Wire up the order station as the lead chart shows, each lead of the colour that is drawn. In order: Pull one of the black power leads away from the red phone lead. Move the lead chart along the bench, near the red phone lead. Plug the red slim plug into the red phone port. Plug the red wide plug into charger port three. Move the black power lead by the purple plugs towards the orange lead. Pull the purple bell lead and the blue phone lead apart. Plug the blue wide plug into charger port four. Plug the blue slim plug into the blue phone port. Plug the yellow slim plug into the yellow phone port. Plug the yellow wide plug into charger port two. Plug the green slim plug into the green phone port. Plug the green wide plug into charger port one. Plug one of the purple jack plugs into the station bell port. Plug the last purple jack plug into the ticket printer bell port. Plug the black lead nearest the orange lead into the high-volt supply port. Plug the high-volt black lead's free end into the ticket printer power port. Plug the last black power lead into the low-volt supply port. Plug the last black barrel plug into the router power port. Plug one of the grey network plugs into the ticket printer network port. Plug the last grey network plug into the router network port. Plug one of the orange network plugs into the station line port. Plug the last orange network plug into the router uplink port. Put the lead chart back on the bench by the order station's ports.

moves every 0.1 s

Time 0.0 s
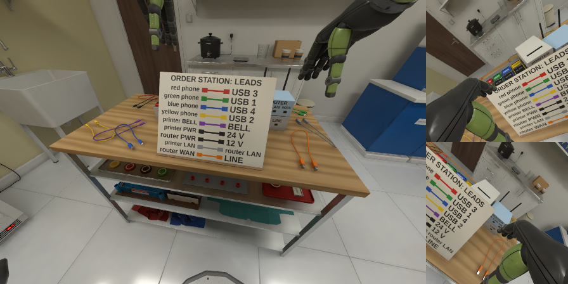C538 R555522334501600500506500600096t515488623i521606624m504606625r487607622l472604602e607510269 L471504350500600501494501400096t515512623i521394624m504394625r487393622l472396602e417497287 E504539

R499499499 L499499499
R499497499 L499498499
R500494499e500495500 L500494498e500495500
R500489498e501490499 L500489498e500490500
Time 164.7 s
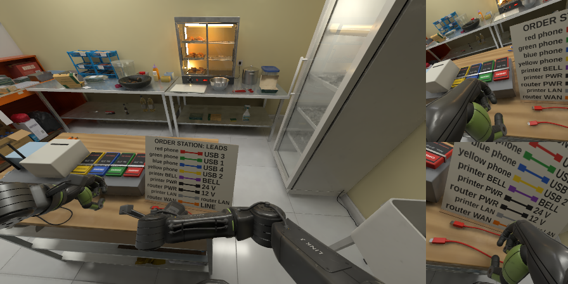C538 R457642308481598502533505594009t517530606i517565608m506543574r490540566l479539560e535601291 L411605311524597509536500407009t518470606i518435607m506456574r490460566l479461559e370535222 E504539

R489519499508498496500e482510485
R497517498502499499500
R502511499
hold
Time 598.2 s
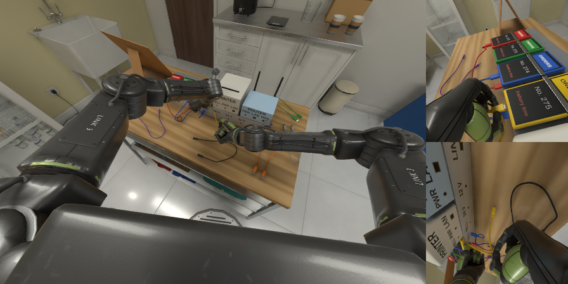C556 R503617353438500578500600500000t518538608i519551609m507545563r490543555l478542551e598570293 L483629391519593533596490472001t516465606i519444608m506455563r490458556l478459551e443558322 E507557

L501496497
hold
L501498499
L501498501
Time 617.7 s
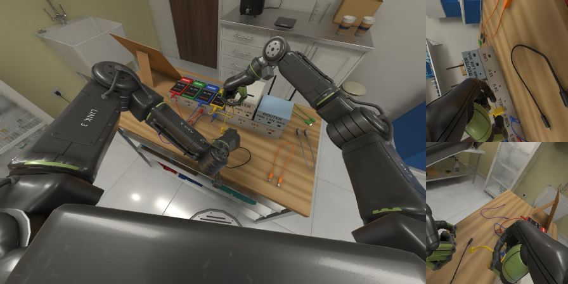C556 R516597358496598483403500523000t518539608i519551609m507545563r490543555l478542551e582565303 L508620335468558575405485471016t517475606i517431608m506456574r490460566l478461559e440551323 E507557

R501498499500504500500 L497497501497496503500e497503500
L498497501498497503500e497509499
R499499498500500500500e500497501 L498498501499498502500
L498499500499499501500
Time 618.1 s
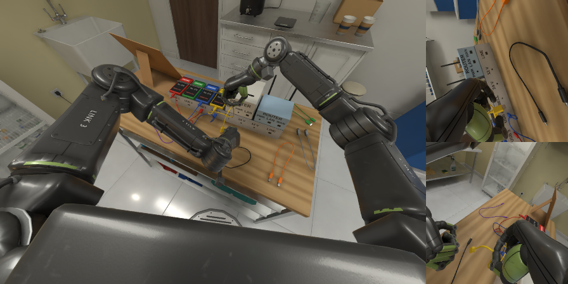C556 R516597358496598483403500526000t518539608i519551609m507545563r490543555l478542551e584565303 L507619336463559572407481468016t517475606i517431608m506456574r490460566l478461559e439552323 E507557

L499498500499499501500
hold
hold
hold
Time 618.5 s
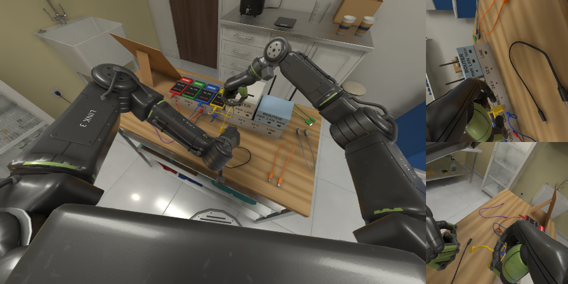C556 R516597358496598483403500526000t518539608i519551609m507545563r490543555l478542551e584565303 L507619336462559571408480468016t517475606i517431608m506456574r490460566l478461559e439552323 E507557

L502501507502499500500
L504503515503498501500
L504504519503498502500e503510499
L504504520503498501500e496514499
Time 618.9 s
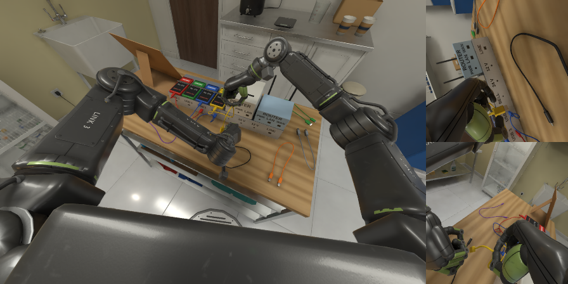C556 R516597358496598483403500526000t518539608i519551609m507545563r490543555l478542551e584565303 L508620343459555573409480464016t517475606i517431608m506456574r490460566l478461559e441554323 E507557

L500503517502498500500e495510499
L496501514e495504499
L495500511
L495500508
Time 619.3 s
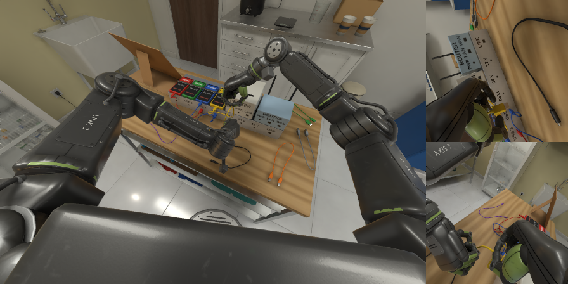C556 R516597358496598483403500526000t518539608i519551609m507545563r490543555l478542551e584565303 L507621349458555573409480463016t517475606i517431608m506456574r490460566l478461559e438557322 E507557

L497500504
hold
hold
L500499499
Lt500495500i500505500
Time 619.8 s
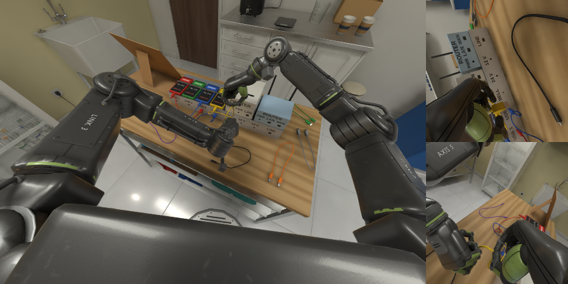C556 R516597358496598483403500526000t518539608i519551609m507545563r490543555l478542551e584565303 L507621350458555573409480463016t517475606i517431608m506456574r490460566l478461559e437556322 E507557

hold
L499499500i500505500
Lt500498500i501505500
Li501505500
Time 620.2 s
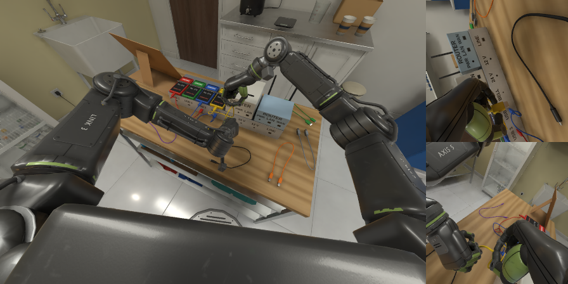C556 R516597358496598483403500526000t518539608i519551609m507545563r490543555l478542551e584565303 L507621350458555573409480463007t517470607i518438608m506456574r490460566l478461559e437556322 E507557

Lt500498500i500505500
Lt500497500i500505500
Lt500499500i500501500
Lt501499498i501503498
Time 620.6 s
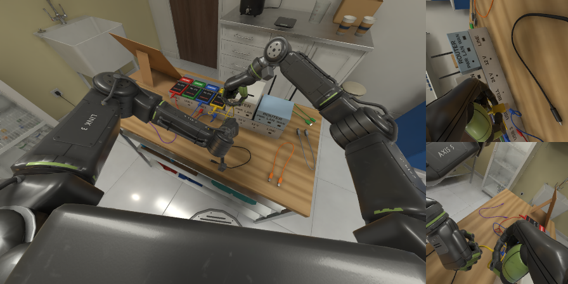C556 R516597358496598483403500526000t518539608i519551609m507545563r490543555l478542551e584565303 L507621350458555573409480463005t517469607i518440609m506456574r490460566l478461559e437556322 E507557

Lt501496497i501505496m500500497r500500497l501500498
Lt501494497i501507496
Li501506497m500500497r500500497l501499497
Lt500494498i501507497m500500497r500500497
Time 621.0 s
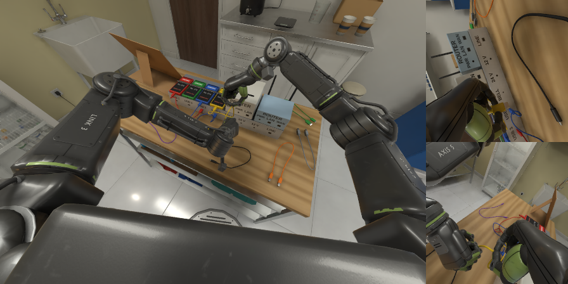C556 R516597358496598483403500526000t518539608i519551609m507545563r490543555l478542551e584565303 L507621350458555573409480463003t518467606i518441608m507456571r490460563l479460556e437556322 E507557

Lm500500497r500500497l500500498
Lm500500497r500500497l500500498
Lm500500497r500500497l500500498
hold
Lm500500497r500499498l500499498
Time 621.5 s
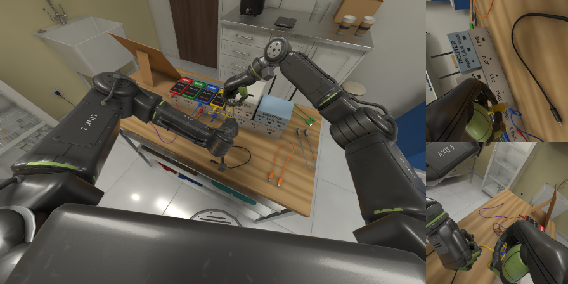C556 R516597358496598483403500526000t518539608i519551609m507545563r490543555l478542551e584565303 L507621350458555573409480463003t518467606i518441608m507456566r491460558l479460553e437556322 E507557

hold
Rt501511493
Rt500506496i501496495m499500502r500499502l500499501 Li502508496m500499498r499499499l500499499
Rt499495498i499509498m499498506r500498506l501498505
Rt499487501i498517499m500497508r500499506l500499506
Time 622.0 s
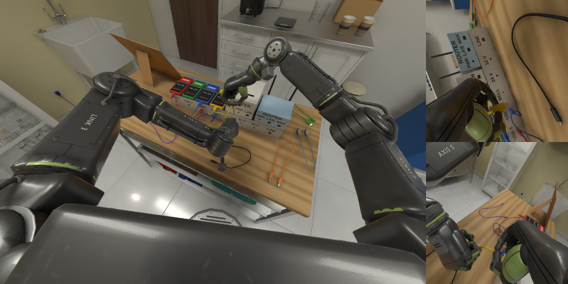C556 R516597358496598483403500526000t517537606i519555607m506544567r490542559l478540554e584565303 L507621350458555573409480463004t518467606i519441608m507455563r490459557l478458552e437556322 E507557

Rt499484500i498518500m500499508r500498508l501498507 Li501508496r500499499l500500499
Rt500489500i499511500
Rt500496499m500501504
Rm500500502l500500501
R500498499
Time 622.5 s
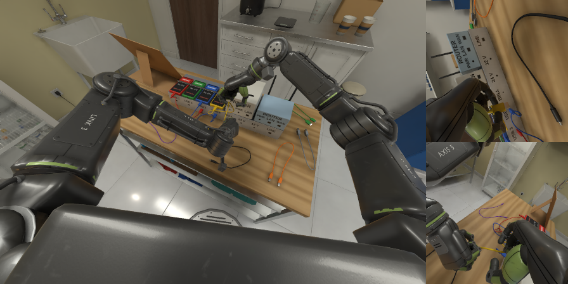C556 R516597358496598483403500526017t517524606i517570607m506544574r490540566l479539559e584565303 L507621350458555573409480463004t518467606i519441608m507455563r490458556l478458551e437556322 E507557

R500491500
R500484501
R500481502
R500481502
